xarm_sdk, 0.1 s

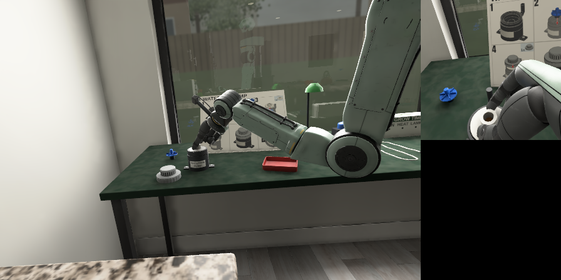R 669 -32 880, 61 24 -75, 36 -93 0, 13, tips 19 33 149, 20 78 150, 8 52 89, -13 49 80. Base. Camera 83 564 1104, 63 -73 -25, -77 -63 -9
arm.set_servo_cartesian([668.7, -32.3, 879.7, -179.8, -41.2, 21.3])
arm.set_gripper_position(99)
arm.move_thumb(19.4, 32.8, 148.5)
arm.move_index(20.4, 78.3, 150.4)
arm.move_middle(8.1, 52.2, 89.3)
arm.move_ring(-13.5, 48.5, 79.9)
base.move(0.0, 0.0, 0.0)

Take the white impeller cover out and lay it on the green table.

arm.set_gripper_position(0)
arm.move_thumb(20.4, 36.8, 147.5)
arm.move_index(21.4, 73.3, 148.4)
arm.move_middle(8.1, 52.2, 88.3)
arm.move_ring(-13.5, 49.2, 79.7)
base.move(-0.1, 0.0, 0.0)
